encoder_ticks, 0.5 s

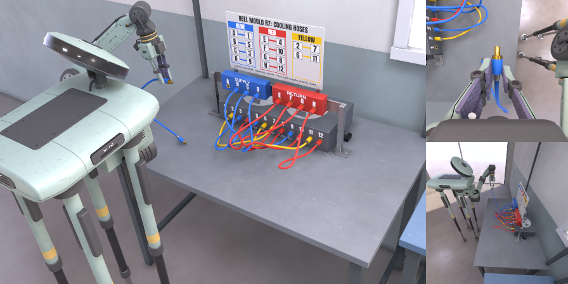R joints -82 113 37 109 -145 -115 31, 476 54 384, 1 -19 -98, -100 -2 0, 16. Torso joints 612. Base. Camera -606 -1049 1210, 61 51 -60, 57 -81 -11
1112,3336,2469,3285,401,737,2403,16,612,0,0,2048

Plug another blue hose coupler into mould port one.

1113,3338,2468,3285,401,737,2402,0,612,-3,70,2049
